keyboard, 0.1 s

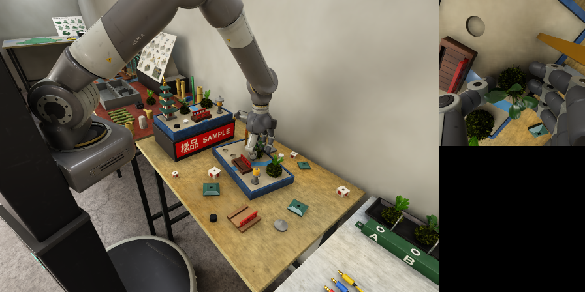R 155 525 734, 4 100 -2, 57 0 82, 48, tips 0 -37 176, 30 34 178, 0 35 179, -30 34 178. Base. Camera 581, 0 56 83, 100 0 0

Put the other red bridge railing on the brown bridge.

> z4 thumb 0 -2 0 index 0 1 0 middle 0 2 0 ring 0 3 0
